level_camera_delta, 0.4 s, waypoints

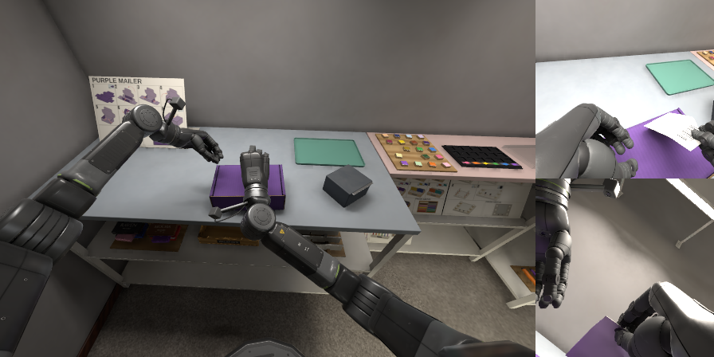R -49 387 483, -2 42 91, -10 -90 42, 0, tips 15 43 123, 20 52 126, 3 53 124, -12 45 121, -27 50 110. L -159 406 511, 64 73 -25, -14 -21 -97, 13, tips 15 -33 124, 21 -61 126, 4 -61 125, -12 -61 121, -27 -64 109. Base. Head -8 40. Camera 1347, 1 70 72, 100 -1 0

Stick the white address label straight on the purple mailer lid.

R503500500500500500500t500520491i499480491m501492496r500499499l500501500 L501501500500500500499t500500500i500500501m500500500r500500500l500500500
